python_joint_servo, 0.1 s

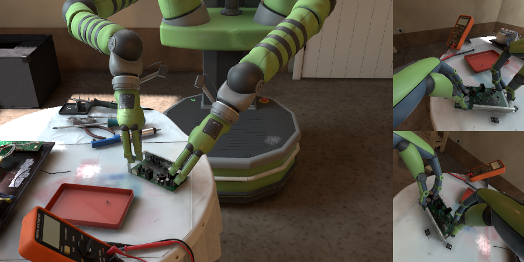R joints 41 86 79 80 -122 65 43, 797 -233 48, -4 2 -100, 100 2 -4, 11, tips 15 28 146, 23 54 144, 6 54 144. L joints 2 88 44 45 -59 27 30, 842 -127 37, -11 -49 -87, -98 21 0, 27, tips 15 -19 147, 24 -58 144, 7 -65 142. Torso joints 278. Camera 1600 -34 604, -85 -6 -52, -6 100 -2
right.servo_j([0.719, 1.506, 1.383, 1.404, -2.133, 1.132, 0.751])
right.gripper.move(0.011)
right.move_thumb(0.015, 0.028, 0.146)
right.move_index(0.023, 0.054, 0.144)
right.move_middle(0.006, 0.054, 0.144)
left.servo_j([0.027, 1.534, 0.763, 0.777, -1.030, 0.480, 0.518])
left.gripper.move(0.027)
left.move_thumb(0.015, -0.019, 0.147)
left.move_index(0.024, -0.058, 0.144)
left.move_middle(0.007, -0.065, 0.142)
torso.move(0.278)

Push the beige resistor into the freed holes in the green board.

right.servo_j([0.718, 1.507, 1.382, 1.400, -2.128, 1.133, 0.747])
right.move_thumb(0.014, 0.028, 0.146)
right.move_middle(0.006, 0.055, 0.144)
left.servo_j([0.029, 1.542, 0.763, 0.774, -1.031, 0.476, 0.512])
left.gripper.move(0.012)
left.move_thumb(0.017, -0.046, 0.146)
left.move_index(0.020, -0.037, 0.135)
left.move_middle(0.007, -0.060, 0.140)
